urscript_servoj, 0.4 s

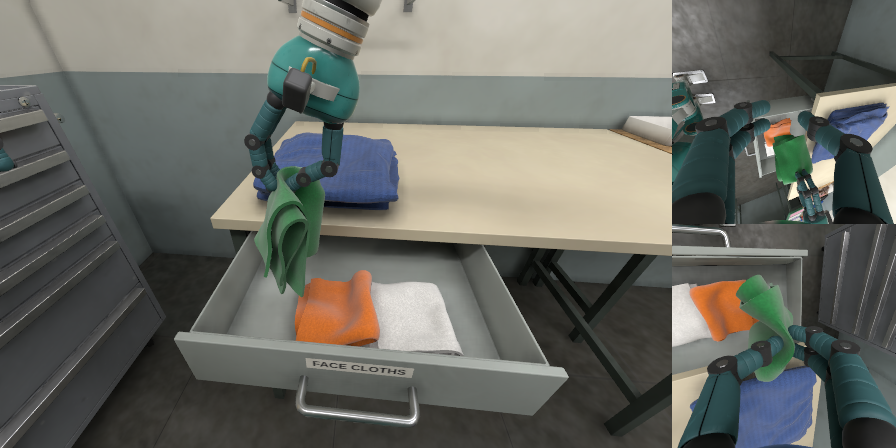R joints 103 25 -97 73 116 -51 -30, 493 100 918, 0 37 -93, 0 93 37, 4, tips 0 -9 142, 12 12 146, -12 11 146. L joints 109 105 -121 119 -82 40 26, 408 387 950, 34 -21 -91, 94 1 35, 30, tips 0 24 146, 12 -23 147, -12 -23 147. Torso joints 486. Base. Head 6 34. Camera 196 9 1061, 82 8 -56, 10 -100 0
servoj([1.7935, 0.4366, -1.6979, 1.2724, 2.0253, -0.8876, -0.5318]) # right
rq_move(248) # right
set_thumb([0.000, -0.009, 0.142]) # right
set_index([0.012, 0.012, 0.146]) # right
set_middle([-0.012, 0.011, 0.146]) # right
servoj([1.9046, 1.8271, -2.1159, 2.0765, -1.4247, 0.7039, 0.4609]) # left
rq_move(194) # left
set_thumb([0.000, 0.024, 0.146]) # left
set_index([0.012, -0.023, 0.147]) # left
set_middle([-0.012, -0.023, 0.147]) # left
set_torso([0.486])
set_base([0.000, 0.000, 0.0000])
set_head([0.0974, 0.5989])

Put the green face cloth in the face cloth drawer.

servoj([1.6768, 0.3469, -1.6591, 1.1683, 2.0098, -0.7742, -0.6022]) # right
rq_move(255) # right
set_thumb([0.000, 0.011, 0.130]) # right
set_index([0.012, -0.008, 0.136]) # right
set_middle([-0.012, -0.009, 0.136]) # right
servoj([1.9025, 1.8243, -2.1174, 2.0748, -1.4238, 0.7017, 0.4603]) # left
set_base([0.000, 0.000, -0.0001])
set_head([0.0953, 0.5989])
